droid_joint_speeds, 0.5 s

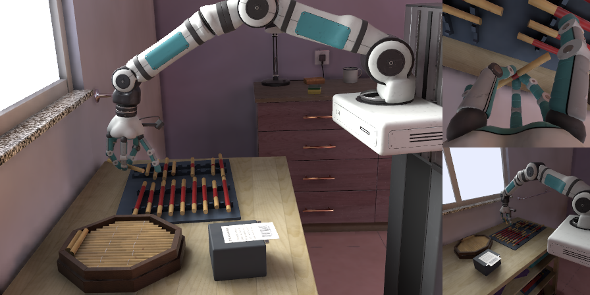R joints 15 60 61 0 51 -65, 761 -180 94, 12 -3 -99, 64 76 6, 10, tips 0 -13 147, 96 -31 141, 8 11 147, -8 11 147, -96 -31 142. Torso joints 713. Base. Camera 649 1249 588, -11 -94 -31, -99 13 -4

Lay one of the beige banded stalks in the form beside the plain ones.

[-0.32, -0.09, 0.18, -0.08, -0.23, -0.81, 1.00, 0.000, 0.000, 0.000, 0.000, 0.000, 0.000, 0.000, 0.000, 0.000, 0.000, 0.000, 0.000, 0.000, 0.000, 0.000, 0.000, 0.000, 0.000, 0.000]
